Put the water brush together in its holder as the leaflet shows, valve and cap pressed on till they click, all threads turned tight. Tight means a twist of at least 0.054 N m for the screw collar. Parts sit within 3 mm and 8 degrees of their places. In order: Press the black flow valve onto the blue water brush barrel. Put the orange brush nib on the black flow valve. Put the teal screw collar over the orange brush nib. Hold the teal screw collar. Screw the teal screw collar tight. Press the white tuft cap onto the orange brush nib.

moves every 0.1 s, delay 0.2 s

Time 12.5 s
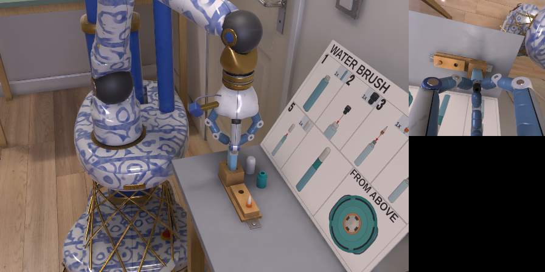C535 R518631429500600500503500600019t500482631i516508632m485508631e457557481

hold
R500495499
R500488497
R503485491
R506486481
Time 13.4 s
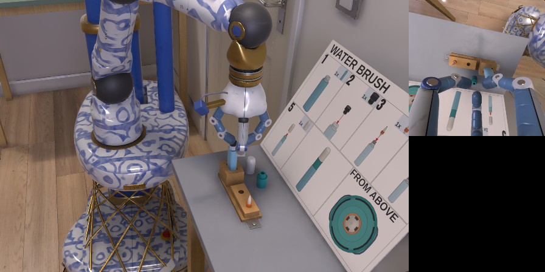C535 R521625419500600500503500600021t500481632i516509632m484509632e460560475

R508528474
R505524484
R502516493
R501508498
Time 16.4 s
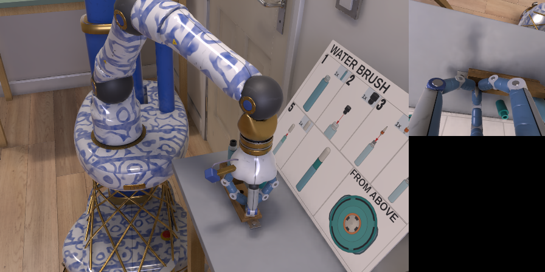C535 R525650404500600500503500600007t500488632i510505632m490506632e468570460

R500486500t500505497
R499474502
R498462507
R495456516
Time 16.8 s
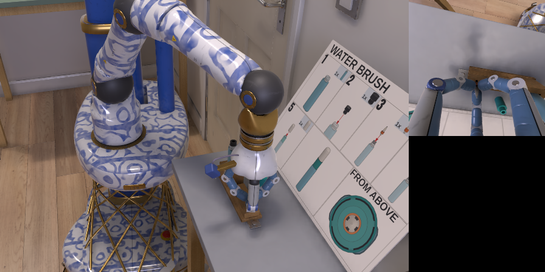C535 R525646404500600500503500600007t500489632i510505632m490506632e468570460

R492458527
R489465536
R488473542
R488484538
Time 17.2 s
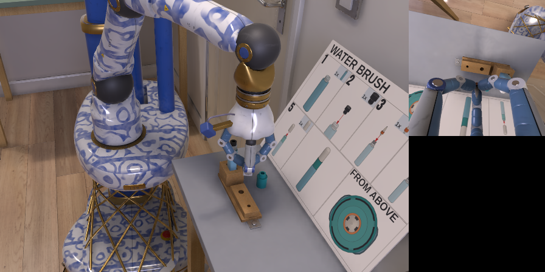C535 R523628413500600499503501600007t500489632i510505632m490506632e464564468

R491495529
R495502518
R498503508
R500502502
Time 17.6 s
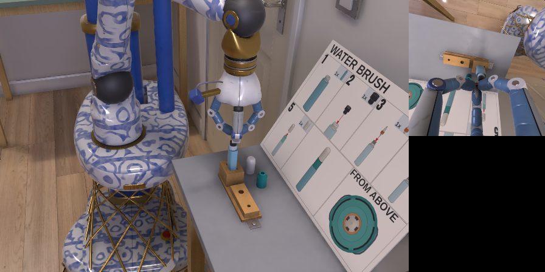C535 R518623427500600499503501600007t500489632i510505632m490506632e457557481

hold
hold
hold
R499503501
R499506501
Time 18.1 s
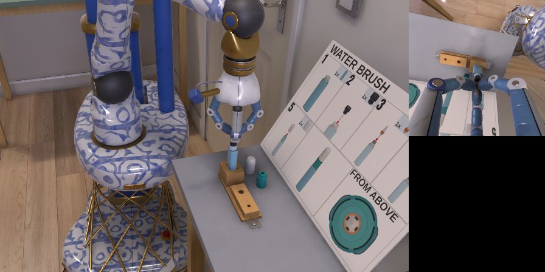C535 R518623428500600500503500600007t500489632i510505632m490506632e457556482

R500507501
R500506500
R500505500
R500505500
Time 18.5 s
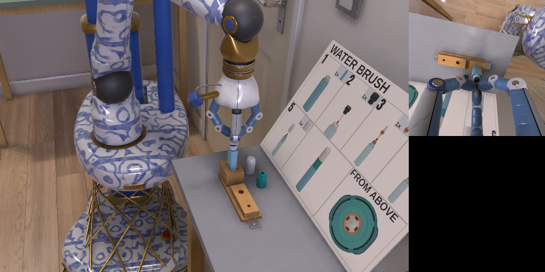C535 R518625429500600500503500600007t500489632i510505632m490506632e457556482

hold
R500501500
hold
hold
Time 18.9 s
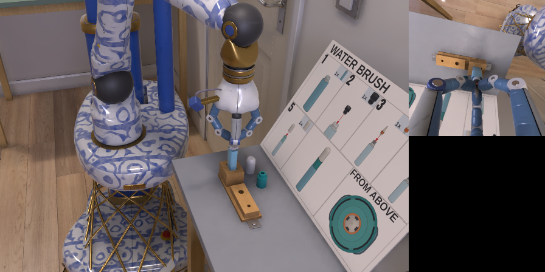C535 R518628429500600500503500600007t500489632i510505632m490506632e457556482

Rt500504498i494497496m506497496
Rt500501499i498499499m502499499
Rt500499500i501500500m499500500
Rt500498500i501501500m499501500
Rt500498500i502501500m498501500
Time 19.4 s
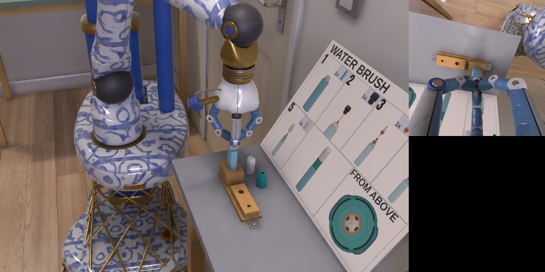C535 R518628429500600500503500600007t500489632i510505632m490506632e457556482

Rt500498500i502501500m498501500
Rt500494500i505503500m495503500
Rt500490500i509505500m491505500
Ri508505500
Rt500495501m495503501
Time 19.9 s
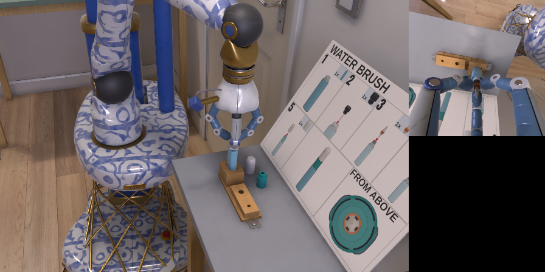C535 R518628429500600500503500600017t500483632i514508632m486508632e457556482

Rt500498501
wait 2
R500499500
R500498500500501500500
R501492500500506501500
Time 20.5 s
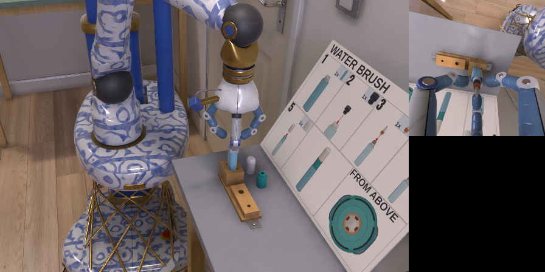C535 R518628429500600500503500600032t500476633i521512632m479512633e457556482

R503486500499514502500
R509484499498527504500
R515485497497538506500
R519495496495544507500
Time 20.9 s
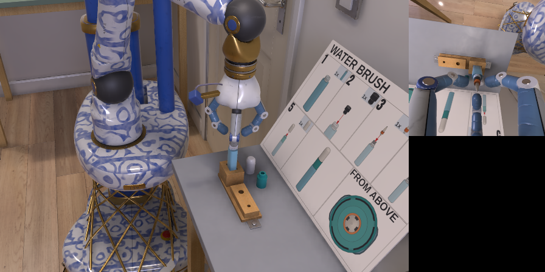C535 R518624429499600499514501599032t500476633i521512632m479512633e457557482

R521507496493545506500
R522519496493543505500
R522529496493537504500
R519535496495522503500
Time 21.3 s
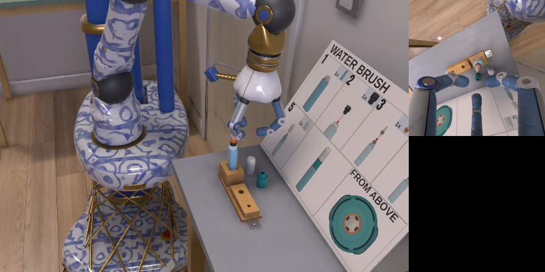C535 R526622427488599497568510572032t500476633i521512632m479512633e467561477

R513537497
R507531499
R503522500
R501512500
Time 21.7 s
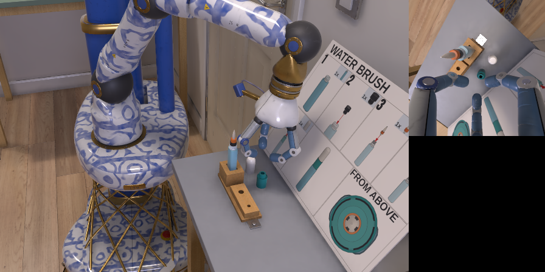C535 R534636426482598495588518543032t500476633i521512632m479512633e477567473

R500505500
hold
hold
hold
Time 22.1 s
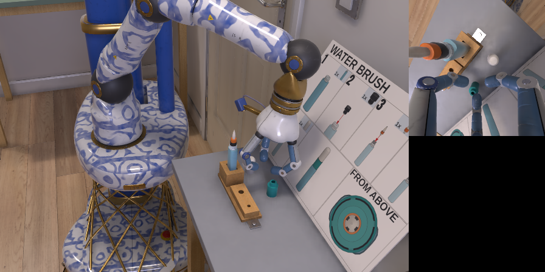C535 R534643426482598495588518543032t500476633i521512632m479512633e478568472

R503498494500503498500
R508497487500507496500
R513497479501516491500
R516497474501524487500
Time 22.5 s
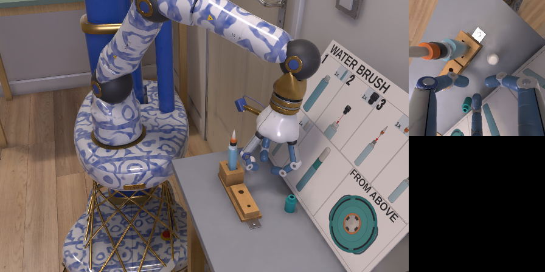C535 R535642425484599495589517542032t500476633i521512632m479512633e478568471

R515499476501521489500
R511503483501513493500
R506504491500506497500
R502503497
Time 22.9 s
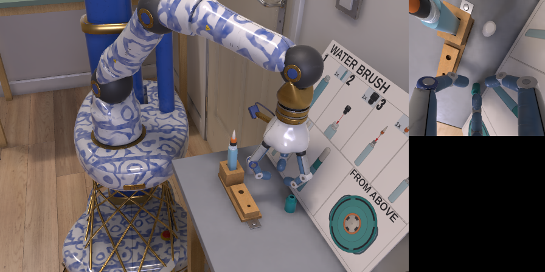C535 R542641415497600500599503516032t500476633i521512632m479512633e480573465

hold
R500500500500500499500
hold
hold
